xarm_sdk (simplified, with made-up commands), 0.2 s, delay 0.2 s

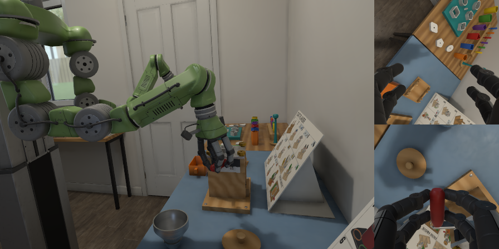R 607 -199 197, 17 0 -98, -56 82 -10, 14, tips 18 -13 146, 18 16 146, -18 16 145, -18 -14 145. L 513 431 328, 52 27 -81, 71 38 59, 98, tips 19 57 147, 18 -57 147, -18 -57 147, -18 57 147. Base. Camera 544 -840 466, -3 98 -21, 100 1 -8
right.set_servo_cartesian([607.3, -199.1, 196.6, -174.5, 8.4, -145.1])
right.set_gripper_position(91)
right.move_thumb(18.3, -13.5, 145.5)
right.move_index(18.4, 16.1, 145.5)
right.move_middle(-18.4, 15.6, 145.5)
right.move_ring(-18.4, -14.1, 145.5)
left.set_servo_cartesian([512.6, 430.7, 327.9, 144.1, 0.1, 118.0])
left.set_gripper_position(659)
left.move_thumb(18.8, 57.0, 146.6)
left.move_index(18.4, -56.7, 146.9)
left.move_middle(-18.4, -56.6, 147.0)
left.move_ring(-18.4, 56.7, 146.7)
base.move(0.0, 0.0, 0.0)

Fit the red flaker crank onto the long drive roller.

right.set_servo_cartesian([650.0, -204.4, 156.1, -177.9, 0.7, -113.8])
right.set_gripper_position(0)
right.move_thumb(18.3, 21.5, 122.6)
right.move_index(18.4, -32.9, 108.6)
right.move_middle(-18.4, -32.7, 109.2)
right.move_ring(-18.4, 32.7, 109.6)
left.set_servo_cartesian([512.6, 430.6, 327.9, 144.1, 0.1, 118.0])
left.set_gripper_position(661)
left.move_thumb(18.8, 57.1, 146.5)
left.move_index(18.4, -57.1, 146.9)
left.move_middle(-18.4, -56.9, 147.0)
left.move_ring(-18.4, 57.0, 146.7)
base.move(0.0, -0.1, 0.0)
